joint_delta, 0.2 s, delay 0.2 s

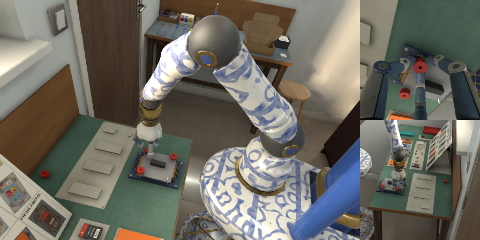R joints -28 40 -35 121 43 32 138, 451 -10 48, 1 -1 -100, -100 -7 -1, 22, tips 0 -18 146, 16 10 146, -16 11 146. Torso joints 543. Base. Camera 213 526 737, 18 -72 -66, -93 -35 13

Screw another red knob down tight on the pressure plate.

R561476575501412470288508t500495500i504502500m495502500 B500500500
